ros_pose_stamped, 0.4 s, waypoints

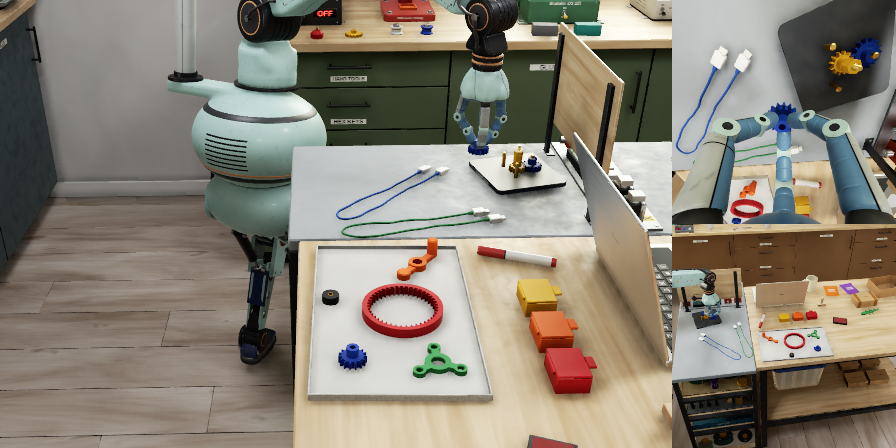R -268 -613 984, -1 0 -100, -16 -99 0, 12, tips 0 -16 145, 11 6 145, -12 7 145. Base. Camera -1749 -1001 1621, 79 38 -48, 43 -90 0
pose: {position: {x: -0.2677, y: -0.6125, z: 0.9841}, orientation: {x: 0.997, y: -0.083, z: -0.004, w: 0.000}}
gripper: {position: 0.0117}
thumb: {thumb_x: 0.0000, thumb_y: -0.0158, thumb_z: 0.1453}
index: {index_x: 0.0111, index_y: 0.0058, index_z: 0.1446}
middle: {middle_x: -0.0116, middle_y: 0.0066, middle_z: 0.1447}
base: {forward: 0.0000, left: 0.0000, turn_left: 0.000}

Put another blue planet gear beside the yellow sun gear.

pose: {position: {x: -0.2691, y: -0.6119, z: 0.9842}, orientation: {x: 0.997, y: -0.083, z: -0.003, w: 0.000}}
gripper: {position: 0.0000}
thumb: {thumb_x: 0.0000, thumb_y: -0.0057, thumb_z: 0.1403}
index: {index_x: 0.0026, index_y: -0.0018, index_z: 0.1388}
middle: {middle_x: -0.0017, middle_y: -0.0002, middle_z: 0.1388}
base: {forward: 0.0415, left: -0.0333, turn_left: -0.001}
